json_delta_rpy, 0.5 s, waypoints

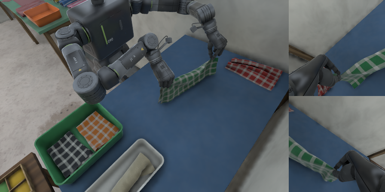R 467 -44 152, 0 -1 -100, 97 -22 0, 0, tips 15 39 125, 16 53 126, 6 44 65, -10 42 57, -22 41 52. L 545 260 152, 0 0 -100, -99 17 0, 0, tips 13 -37 125, 17 -51 125, 6 -45 64, -10 -42 57, -22 -41 52. Base. Camera 778 -454 740, -48 39 -79, 74 66 -12

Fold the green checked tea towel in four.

{"right": {"position": {"x": -28.3, "y": -59.5, "z": 12.3}, "rotation": {"roll": -0.2, "pitch": 0.4, "yaw": 5.9}, "thumb": {"thumb_x": 1.2, "thumb_y": 9.2, "thumb_z": -2.7}, "index": {"index_x": 2.0, "index_y": -11.8, "index_z": -4.4}, "middle": {"middle_x": 0.0, "middle_y": 0.0, "middle_z": -0.1}, "ring": {"ring_x": -0.1, "ring_y": -0.6, "ring_z": 0.5}, "little": {"little_x": 0.3, "little_y": 0.0, "little_z": -0.1}}, "left": {"position": {"x": -63.8, "y": -53.3, "z": 12.0}, "rotation": {"roll": 0.3, "pitch": 0.4, "yaw": 5.1}, "thumb": {"thumb_x": 2.5, "thumb_y": -8.4, "thumb_z": -2.3}, "index": {"index_x": 1.0, "index_y": 7.9, "index_z": -2.4}, "middle": {"middle_x": 0.0, "middle_y": 0.4, "middle_z": 0.0}, "ring": {"ring_x": -0.1, "ring_y": 0.0, "ring_z": 0.1}, "little": {"little_x": 0.9, "little_y": 0.9, "little_z": 0.7}}, "base": {"forward": 0.0, "left": -0.1, "turn_left": 0.0}}
